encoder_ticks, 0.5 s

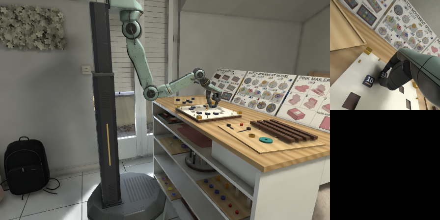R joints 19 10 108 8 -79 -17, 622 -134 45, 5 -6 -100, 100 -3 5, 10, tips 19 36 148, 21 76 150, 8 54 75, -14 51 67. Torso joints 670. Base. Camera -205 -1314 371, 35 90 -25, 93 -36 0
2259,2167,3274,2144,1147,1860,10,19,36,148,21,76,150,8,54,75,-14,51,67,670,0,0,2048

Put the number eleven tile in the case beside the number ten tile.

2269,2189,3245,2164,1120,1864,16,19,31,149,20,80,150,8,54,75,-14,50,67,670,0,0,2048
